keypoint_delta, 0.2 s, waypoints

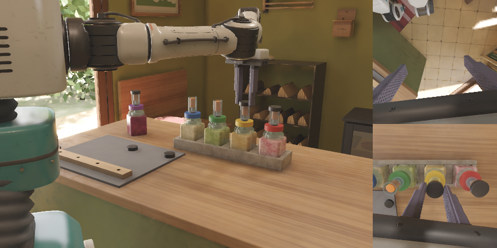R 189 242 1152, 0 100 0, 75 0 -66, 38. L -668 150 840, 0 100 0, -94 0 -34, 128. Base. Camera 439, 0 27 96, 100 0 0

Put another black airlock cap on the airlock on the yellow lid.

R501503500491500506506500493 B500500500
